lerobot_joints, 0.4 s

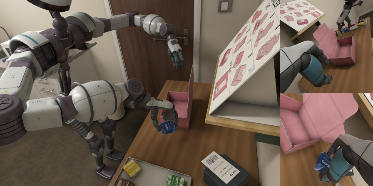R joints 112 52 -108 115 38 -53 47, 727 -168 954, 23 -23 -95, 83 55 7, 40, tips 21 16 153, 21 96 155, 8 56 79. L joints 84 77 -70 114 100 -37 -24, 657 296 1024, 17 -19 -97, -61 75 -25, 36, tips 21 -30 153, 30 -87 155, 5 -86 154. Torso joints 493. Base. Camera 937 -716 1576, -42 70 -58, 90 40 -16
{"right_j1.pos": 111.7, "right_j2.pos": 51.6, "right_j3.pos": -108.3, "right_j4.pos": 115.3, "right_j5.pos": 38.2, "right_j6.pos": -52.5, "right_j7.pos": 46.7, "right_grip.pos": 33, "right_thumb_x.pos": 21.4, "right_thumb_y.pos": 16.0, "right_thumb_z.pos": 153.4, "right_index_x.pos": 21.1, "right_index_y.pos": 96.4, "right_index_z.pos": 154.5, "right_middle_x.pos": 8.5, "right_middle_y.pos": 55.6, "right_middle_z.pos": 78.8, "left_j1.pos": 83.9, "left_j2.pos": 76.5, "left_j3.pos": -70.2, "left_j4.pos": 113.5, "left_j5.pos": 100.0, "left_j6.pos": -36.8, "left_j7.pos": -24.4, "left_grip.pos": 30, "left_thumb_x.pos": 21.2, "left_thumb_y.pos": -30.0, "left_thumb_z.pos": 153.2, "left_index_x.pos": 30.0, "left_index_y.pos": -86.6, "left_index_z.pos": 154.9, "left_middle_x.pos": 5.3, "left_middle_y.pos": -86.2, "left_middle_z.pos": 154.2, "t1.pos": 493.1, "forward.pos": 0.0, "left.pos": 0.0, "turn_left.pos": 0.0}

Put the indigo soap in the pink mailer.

{"right_j1.pos": 108.6, "right_j2.pos": 38.5, "right_j3.pos": -104.7, "right_j4.pos": 115.1, "right_j5.pos": 33.4, "right_j6.pos": -70.0, "right_j7.pos": 64.1, "right_grip.pos": 21, "right_thumb_x.pos": 22.5, "right_thumb_y.pos": 35.1, "right_thumb_z.pos": 151.3, "right_index_x.pos": 23.2, "right_index_y.pos": 78.7, "right_index_z.pos": 151.8, "right_middle_x.pos": 8.5, "right_middle_y.pos": 54.8, "right_middle_z.pos": 79.4, "left_j1.pos": 83.9, "left_j2.pos": 76.5, "left_j3.pos": -70.2, "left_j4.pos": 113.5, "left_j5.pos": 100.2, "left_j6.pos": -36.7, "left_j7.pos": -24.6, "left_grip.pos": 30, "left_thumb_x.pos": 20.5, "left_thumb_y.pos": -29.2, "left_thumb_z.pos": 152.8, "left_index_x.pos": 30.0, "left_index_y.pos": -86.6, "left_index_z.pos": 154.9, "left_middle_x.pos": 5.3, "left_middle_y.pos": -85.6, "left_middle_z.pos": 154.3, "t1.pos": 492.8, "forward.pos": 0.1, "left.pos": 0.0, "turn_left.pos": 0.0}
